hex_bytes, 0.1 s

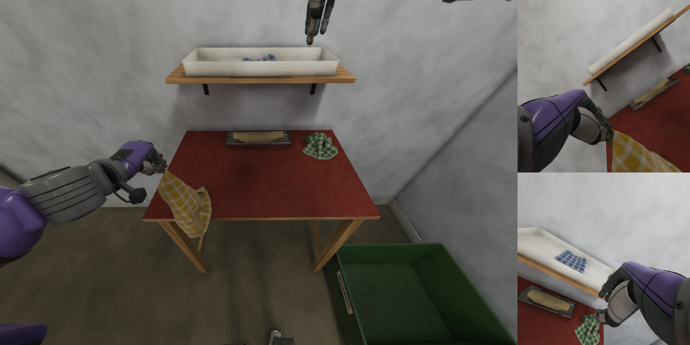R 116 57 490, 0 96 29, 15 -29 95, 22, tips 15 28 124, 21 65 125, 4 65 125, -13 66 122. L -271 329 342, 0 88 48, 0 48 -88, 0, tips 14 -40 125, 22 -52 126, 3 -49 126, -12 -47 122. Base. Head 0 46. Camera 582, 0 72 70, 100 0 0

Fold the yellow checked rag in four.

800800800800800800C37800800800800800800800800800800800800800800800800800800FFF800800800800800800800800800800800800800800800800800
